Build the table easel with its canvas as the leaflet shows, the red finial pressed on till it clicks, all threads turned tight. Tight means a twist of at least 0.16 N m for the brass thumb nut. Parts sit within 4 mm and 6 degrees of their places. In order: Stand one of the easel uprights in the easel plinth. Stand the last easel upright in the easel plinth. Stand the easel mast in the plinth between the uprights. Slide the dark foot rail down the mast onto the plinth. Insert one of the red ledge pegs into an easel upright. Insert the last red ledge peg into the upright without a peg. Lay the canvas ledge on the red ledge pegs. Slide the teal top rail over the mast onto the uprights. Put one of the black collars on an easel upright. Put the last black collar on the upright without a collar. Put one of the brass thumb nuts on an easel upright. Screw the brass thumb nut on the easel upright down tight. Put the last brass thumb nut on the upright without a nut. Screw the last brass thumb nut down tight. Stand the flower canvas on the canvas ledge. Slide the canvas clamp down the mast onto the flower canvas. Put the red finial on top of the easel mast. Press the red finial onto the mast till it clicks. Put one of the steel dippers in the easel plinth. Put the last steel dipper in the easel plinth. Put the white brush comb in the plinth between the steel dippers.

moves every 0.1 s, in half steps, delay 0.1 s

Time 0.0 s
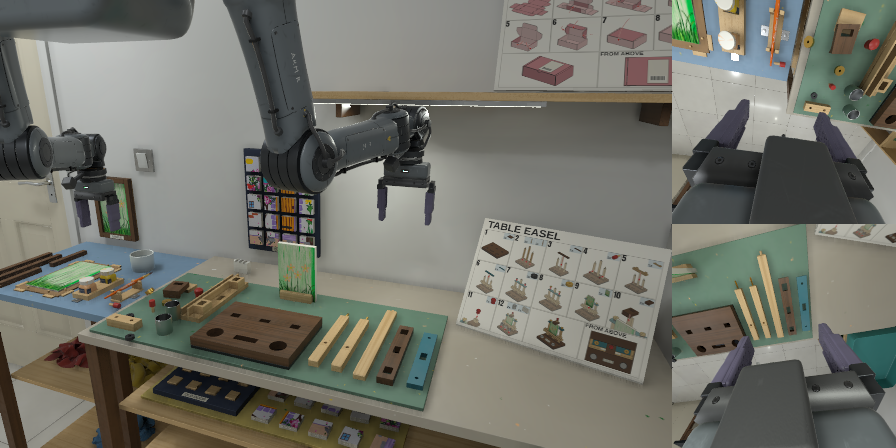C516 R542568498500600500594500466094e489522425 L342588548500600500594500466094e358525459

hold
R500504500 L500504500
R500512500e500512500 L500512500e500512500
R500522500e500526500 L500522500e500526500
R500534500e500536500 L500534500e500538500
R500542500e500540500 L500542500e500540500
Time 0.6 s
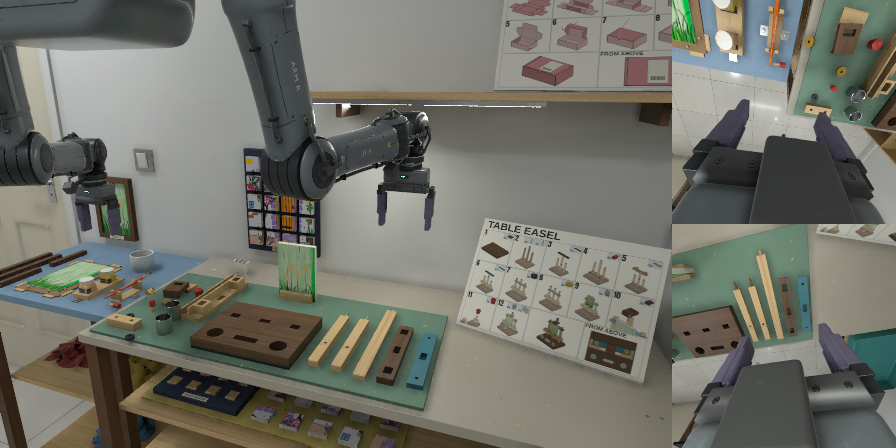C516 R542572498500600500594500466094e489525425 L342592548500600500594500466094e358527459

R500552500e499540499 L500552500e499540501
R500548500e500540500 L500548500e499540501
R500542500e500540500 L500542500e500540500
R500536500e500540500 L499536501e500540500
R500538500e500540500 L500538500e500540500
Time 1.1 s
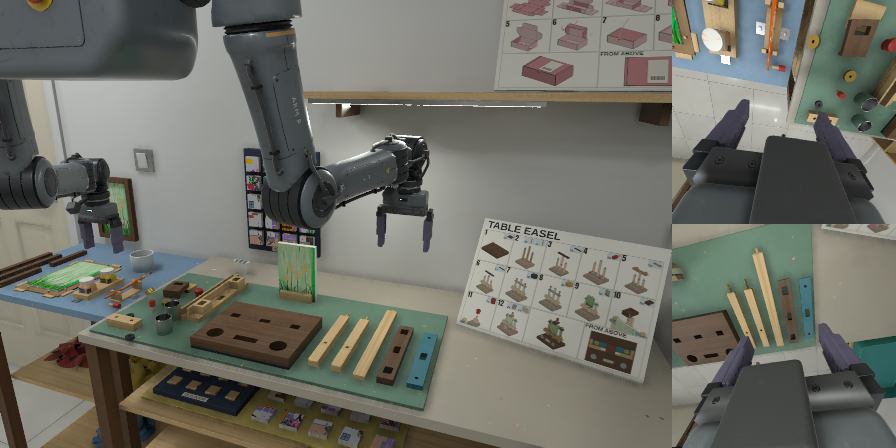C516 R542585498500600500594500466094e489536425 L342605548500600500594500466094e357539459

R500542500e500540500 L500540500e500540500
R500542500e500540500 L500542500e500540500
R500536500e500540500 L500538500e500540500
R500536500e500540500 L500536500e500540500
R500542500e500540500 L500540500e500540500
